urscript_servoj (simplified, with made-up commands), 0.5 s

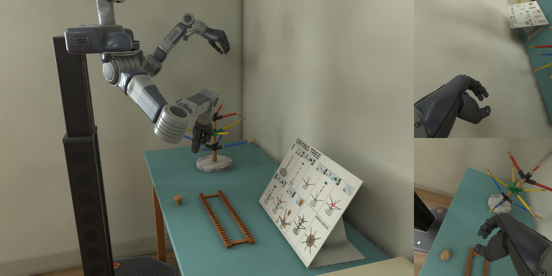R joints 53 62 -99 108 80 -73 -21, 333 -103 203, -24 -19 -95, 17 96 -24, 18, tips 15 30 124, 24 63 125, 7 64 126, -10 40 66, -21 39 60. L joints 66 78 -39 79 86 -81 -61, 565 410 534, 56 16 -82, -53 82 -20, 18, tips 15 -30 124, 24 -64 126, 6 -64 125, -10 -40 66, -21 -39 60. Torso joints 689. Base. Camera 158 -1484 718, 15 94 -32, 99 -17 -3
right: servoj([0.9290, 1.0902, -1.7306, 1.8774, 1.3939, -1.2667, -0.3630])
right: rq_move(207)
right: set_thumb([0.015, 0.030, 0.124])
right: set_index([0.024, 0.063, 0.125])
right: set_middle([0.007, 0.064, 0.126])
right: set_ring([-0.010, 0.040, 0.066])
right: set_little([-0.021, 0.039, 0.060])
left: servoj([1.1435, 1.3581, -0.6847, 1.3838, 1.5005, -1.4200, -1.0624])
left: rq_move(206)
left: set_thumb([0.015, -0.030, 0.124])
left: set_index([0.024, -0.064, 0.126])
left: set_middle([0.006, -0.064, 0.125])
left: set_ring([-0.010, -0.040, 0.066])
left: set_little([-0.021, -0.039, 0.060])
set_torso([0.689])
set_base([0.000, 0.000, 0.0000])

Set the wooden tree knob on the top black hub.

right: servoj([1.0682, 1.0143, -1.8832, 1.8136, 1.4596, -1.2006, -0.9193])
right: rq_move(205)
right: set_little([-0.021, 0.040, 0.059])
left: servoj([1.1440, 1.3552, -0.6860, 1.3853, 1.4990, -1.4184, -1.0634])
left: rq_move(205)
left: set_index([0.024, -0.065, 0.126])
left: set_ring([-0.010, -0.040, 0.065])
set_torso([0.690])
set_base([0.000, 0.000, 0.0001])
